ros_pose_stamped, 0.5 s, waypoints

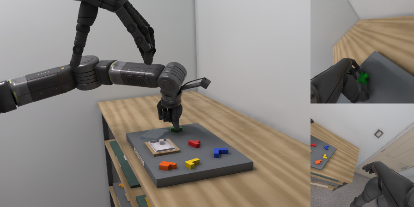R 508 -237 339, 0 0 -100, 100 0 0, 96, tips 15 -12 123, 21 106 124, 4 106 125, -13 107 122, -28 104 102. L 650 294 30, 0 0 -100, 4 -100 0, 20, tips 17 -22 107, 17 -71 108, 6 -44 65, -10 -41 58, -22 -41 52. Camera 562 -812 401, 2 97 -24, 100 -4 -6
right_pose: {position: {x: 0.5085, y: -0.2375, z: 0.3392}, orientation: {x: -0.707, y: -0.707, z: 0.001, w: 0.001}}
right_gripper: {position: 0.0960}
right_thumb: {thumb_x: 0.0149, thumb_y: -0.0120, thumb_z: 0.1231}
right_index: {index_x: 0.0211, index_y: 0.1056, index_z: 0.1242}
right_middle: {middle_x: 0.0039, middle_y: 0.1063, middle_z: 0.1253}
right_ring: {ring_x: -0.0125, ring_y: 0.1067, ring_z: 0.1216}
right_little: {little_x: -0.0281, little_y: 0.1043, little_z: 0.1022}
left_pose: {position: {x: 0.6505, y: 0.2937, z: 0.0297}, orientation: {x: 1.000, y: 0.019, z: -0.001, w: 0.001}}
left_gripper: {position: 0.0203}
left_thumb: {thumb_x: 0.0166, thumb_y: -0.0218, thumb_z: 0.1066}
left_index: {index_x: 0.0168, index_y: -0.0706, index_z: 0.1079}
left_middle: {middle_x: 0.0061, middle_y: -0.0436, middle_z: 0.0650}
left_ring: {ring_x: -0.0096, ring_y: -0.0405, ring_z: 0.0576}
left_little: {little_x: -0.0215, little_y: -0.0407, little_z: 0.0525}

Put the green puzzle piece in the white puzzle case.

right_pose: {position: {x: 0.5083, y: -0.2375, z: 0.3394}, orientation: {x: -0.707, y: -0.707, z: 0.001, w: 0.000}}
left_pose: {position: {x: 0.6338, y: 0.2415, z: 0.0635}, orientation: {x: 0.976, y: -0.218, z: 0.006, w: 0.003}}
left_gripper: {position: 0.0059}
left_thumb: {thumb_x: 0.0166, thumb_y: -0.0280, thumb_z: 0.1041}
left_index: {index_x: 0.0181, index_y: -0.0624, index_z: 0.1050}
left_middle: {middle_x: 0.0061, middle_y: -0.0450, middle_z: 0.0628}
left_ring: {ring_x: -0.0105, ring_y: -0.0422, ring_z: 0.0559}
left_little: {little_x: -0.0217, little_y: -0.0422, little_z: 0.0505}
